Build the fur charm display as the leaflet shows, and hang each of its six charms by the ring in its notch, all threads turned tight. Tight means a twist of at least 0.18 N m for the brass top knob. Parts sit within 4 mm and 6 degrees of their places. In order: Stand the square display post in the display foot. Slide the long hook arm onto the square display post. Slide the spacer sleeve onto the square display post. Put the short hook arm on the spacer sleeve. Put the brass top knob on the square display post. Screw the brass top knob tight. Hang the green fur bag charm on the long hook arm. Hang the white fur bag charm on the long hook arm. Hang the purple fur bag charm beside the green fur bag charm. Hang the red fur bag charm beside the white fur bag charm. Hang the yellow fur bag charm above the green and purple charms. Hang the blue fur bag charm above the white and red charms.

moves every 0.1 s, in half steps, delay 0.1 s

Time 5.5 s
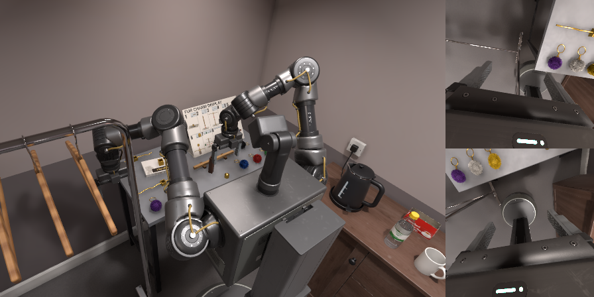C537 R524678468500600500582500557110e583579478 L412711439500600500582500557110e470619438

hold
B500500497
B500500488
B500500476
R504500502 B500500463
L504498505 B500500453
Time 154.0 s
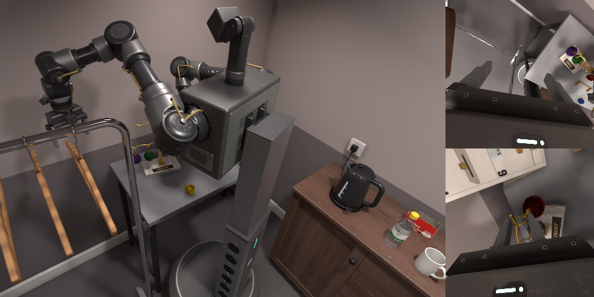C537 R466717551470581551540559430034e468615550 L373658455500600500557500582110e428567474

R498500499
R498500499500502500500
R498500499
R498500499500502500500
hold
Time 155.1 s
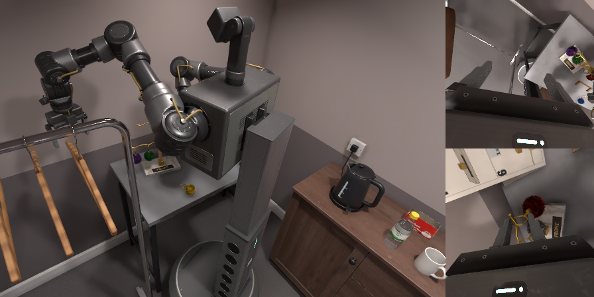C537 R466717551471581551539559429042e468615550 L373658455500600500557500582110e428567474

hold
hold
R503492495
R508478486
R514460474496502498500
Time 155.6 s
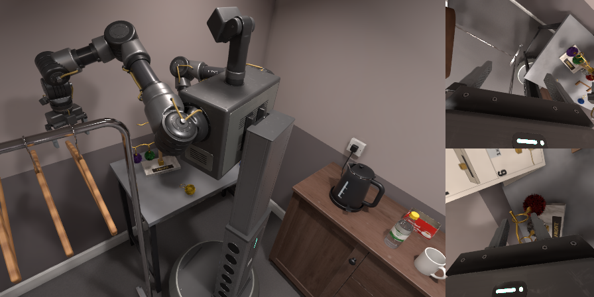C537 R466716550471581551539559429046e468614550 L373658455500600500557500582110e428567474

R520446463492504498500e484444471
R523444458485508494500e492430486
R523452453475514491500e512426525
R520468447468518487500e525442550
R517480441464520487500e529458555
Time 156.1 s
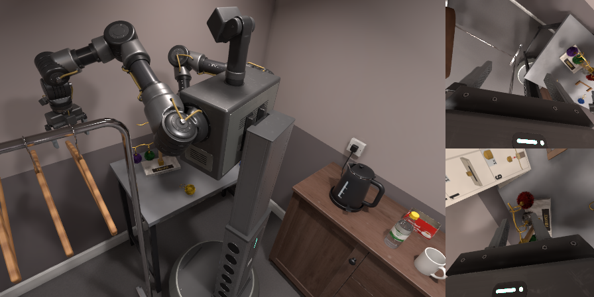C537 R472704539480590540535544418046e468599550 L373659454500600500557500582110e428567474

R512496436466522488500e523482545
R511514431466524488500e518504537
R507532429468526487500e514532533
R505544432470526488500e513548530
R506556435471528491500e511562526
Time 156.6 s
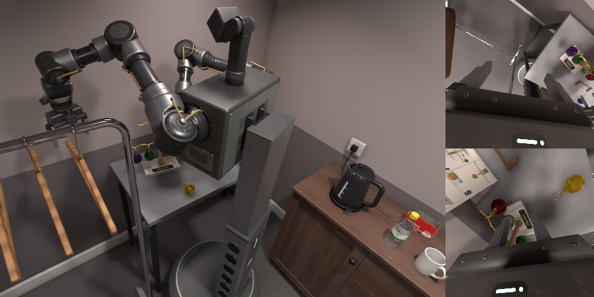C537 R474708522495599516520517404046e472601558 L373658455500600500557500582110e428567474

R507564438472530494500
R507572438476534494500
R503580436478536495500
R500580438482534499500
R498572446487530502500
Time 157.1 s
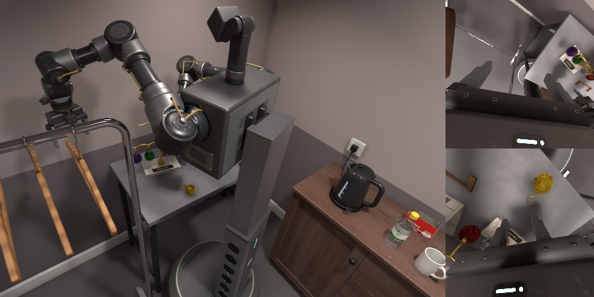C537 R475724508502600498495498400046e474617560 L373658455500600500557500582110e428566474

R496556461491522504500
R496536475494516503500
R497520489
R500508496499504502500
R500502500
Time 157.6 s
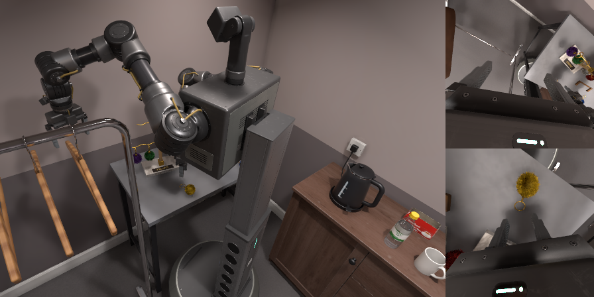C537 R474735501499600492480492402046e476632558 L373658455500600500557500582110e428566474

hold
hold
R498522499e507524499
R497546496e519552499
R499572493e524572493
R498580495e531578490
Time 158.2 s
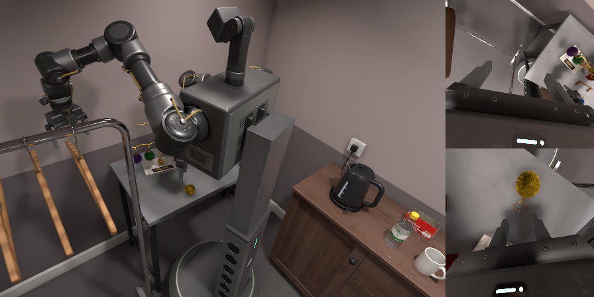C537 R474741500499600492480492402046e479640558 L373658455500600500557500582110e428567474

R500576496e534574491
R500556496e527554492
R500538496e515532493
R499524497
R498514499502502501500
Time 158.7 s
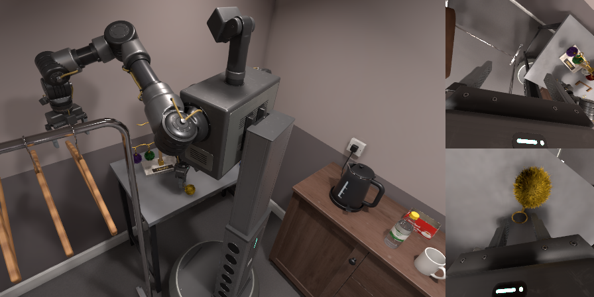C537 R474756499499600492480492402046e484652556 L373658455500600500557500582110e428567474

R501508498
hold
hold
R500500500
hold
hold
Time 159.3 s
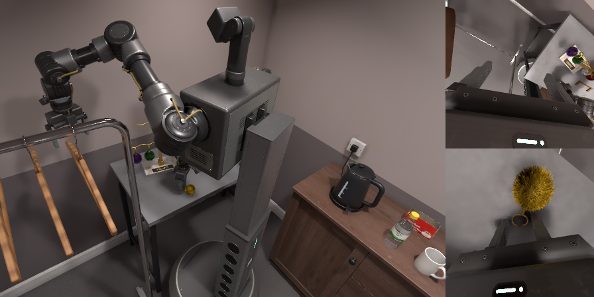C537 R474757499498600493479493402046e484653555 L373658455500600500557500582110e428567474

R500498500
R500498500500502500497
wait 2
R500500500500500500497
hold
R500498500500500500497
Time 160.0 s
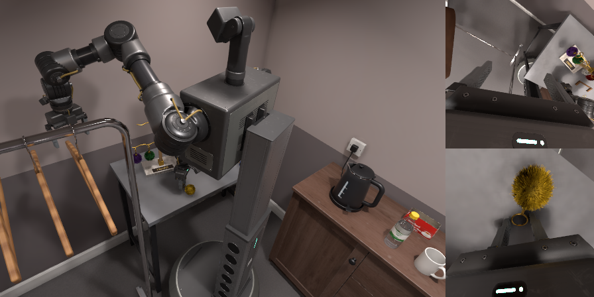C537 R474757499498600493478493403040e484653555 L373658455500600500557500582110e428567474

hold
R500500500500500500497
hold
R500500500500500500497
R500496500
